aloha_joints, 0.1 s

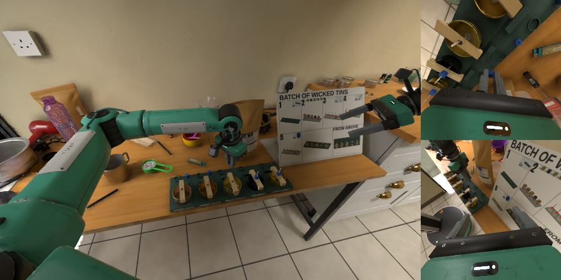R joints -60 135 53 72 165 -69 98, 697 -264 233, 3 77 -64, 100 -4 0, 100. L joints 85 32 -85 105 -98 88 -138, 579 85 62, 12 -7 -99, 51 86 0, 12. Torso joints 464. Base. Head 18 38. Camera 138 26 517, 75 24 -62, 31 -95 0
[1.490, 0.564, -1.478, 1.830, -1.719, 1.528, -2.416, 0.11, -1.053, 2.353, 0.919, 1.256, 2.872, -1.210, 1.707, 0.91, 0.464, 0.000, 0.000, 0.000, 0.313, 0.662]

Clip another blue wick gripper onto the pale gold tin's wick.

[1.552, 0.559, -1.435, 1.831, -1.648, 1.591, -2.411, 0.00, -1.053, 2.353, 0.919, 1.255, 2.872, -1.210, 1.707, 0.91, 0.464, 0.000, 0.000, 0.000, 0.311, 0.663]
